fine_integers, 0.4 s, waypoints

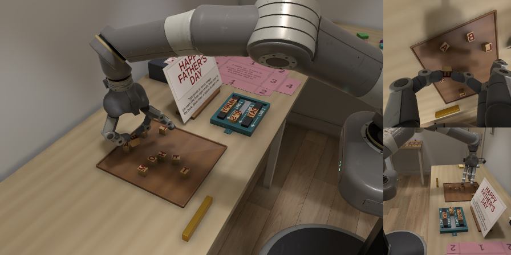R 702 111 93, -3 -6 -100, -54 -84 7, 16, tips 0 -21 158, 30 110 169, 0 18 160, -30 108 170. Camera 294 713 697, 28 -73 -63, -93 -36 0
70157,11061,9287,29433,-8721,-210,1628,0,-2146,15825,3034,10965,16913,0,1812,16019,-3034,10781,16960

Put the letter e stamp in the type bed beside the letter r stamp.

60168,3653,9277,30146,-1510,-85,138,0,-1849,15700,3034,11419,16576,0,1331,15813,-3034,10616,17080
